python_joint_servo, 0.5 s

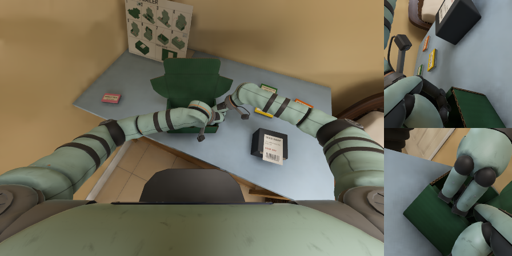R joints 48 48 -56 94 105 -65 -31, 444 -116 772, 0 -1 -100, 0 100 -1, 46, tips 13 10 104, 18 69 105, 3 69 105. L joints 52 17 -64 103 50 -80 28, 405 -97 811, 29 10 -95, -26 96 2, 9, tips 13 -6 104, 14 -25 73, 5 -28 75. Torso joints 236. Base. Head 0 57. Camera 127 0 1339, 42 0 -91, 0 -100 0
right.servo_j([0.839, 0.830, -0.980, 1.646, 1.826, -1.133, -0.547])
right.gripper.move(0.046)
right.move_thumb(0.013, 0.010, 0.104)
right.move_index(0.018, 0.069, 0.105)
right.move_middle(0.003, 0.069, 0.105)
left.servo_j([0.915, 0.292, -1.114, 1.797, 0.865, -1.396, 0.487])
left.gripper.move(0.009)
left.move_thumb(0.013, -0.006, 0.104)
left.move_index(0.014, -0.025, 0.073)
left.move_middle(0.005, -0.028, 0.075)
torso.move(0.236)
base.move(0.000, 0.000, 0.000)
head.move(0.001, 1.000)

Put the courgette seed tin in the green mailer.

right.servo_j([0.934, 0.960, -0.945, 1.817, 1.914, -1.197, -0.369])
right.move_thumb(0.013, 0.011, 0.104)
right.move_middle(0.003, 0.068, 0.105)
left.servo_j([0.864, 0.433, -1.043, 1.994, 0.849, -1.319, 0.479])
left.gripper.move(0.010)
left.move_index(0.016, -0.027, 0.077)
left.move_middle(0.005, -0.029, 0.075)
